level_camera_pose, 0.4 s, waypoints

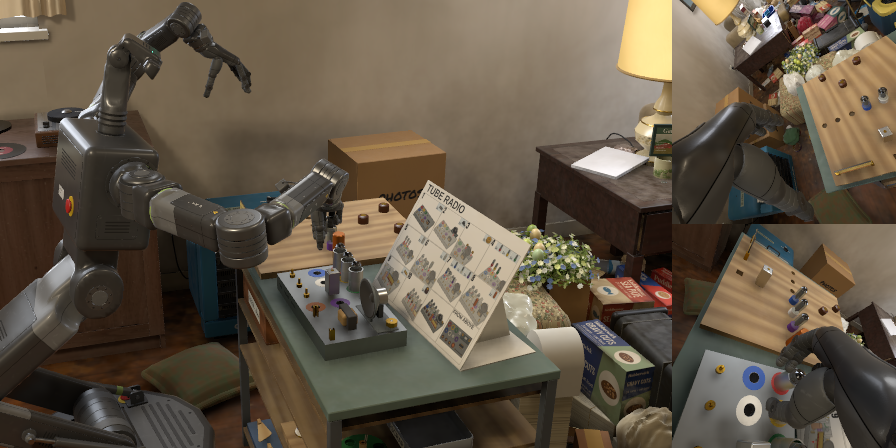R -33 858 1923, -1 100 2, -4 -2 100, 40, tips 14 19 124, 23 74 125, 7 74 125, -10 41 63, -22 39 58. L -290 602 2330, 0 100 0, -88 0 -47, 96, tips 15 12 123, 21 -106 124, 4 -106 125, -13 -107 122, -28 -104 102. Base. Camera 1006, 0 39 92, 100 -1 0
R492715731499600502496498600040t500500500i500500500m500500500r500500500l500500500 L428651833500600500412500453096t500500500i500500500m500500500r500500500l500500500 B500500500

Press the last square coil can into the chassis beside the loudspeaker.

R481717757500600501540499592040r500499502l500500501 L428650833500600500412500453096
